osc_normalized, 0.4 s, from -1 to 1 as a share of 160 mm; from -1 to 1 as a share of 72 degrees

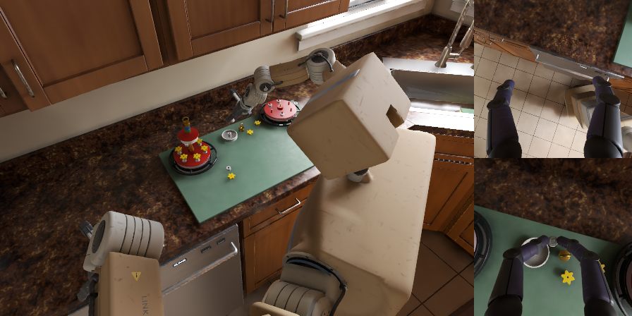R 582 -450 84, 57 -17 -80, -29 -96 0, 12, tips 0 -15 146, 0 14 147. L 407 350 295, 46 -8 -88, -17 -98 0, 126, tips 0 75 146, 0 -74 147. Base. Camera 4 473 917, 37 -61 -70, -87 -49 -4

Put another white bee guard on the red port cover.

[-0.355, -0.450, 0.120, -0.001, 0.002, -0.129, 1.00, 0.000, 0.006, -0.006, 0.000, -0.007, -0.005, 0.000, 0.000, 0.000, 0.000, 0.000, 0.000, -1.00, 0.000, 0.000, 0.000, 0.000, 0.000, 0.000, 0.000, 0.000, 0.000]
